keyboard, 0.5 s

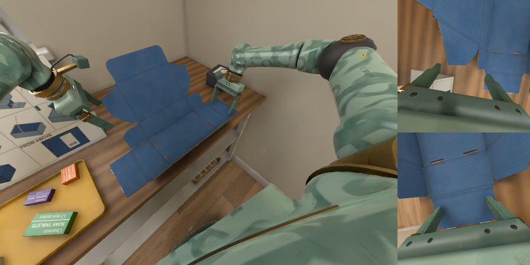R 107 426 482, -28 93 -26, -68 0 74, 100. L -312 304 306, 18 94 29, 58 14 -80, 103. Base. Camera 1244, 0 80 60, 100 0 0

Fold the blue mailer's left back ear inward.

R> a65 r34 s51 i2 l2 x4 L> d9 f27 s20 k4 q2 j3 x3
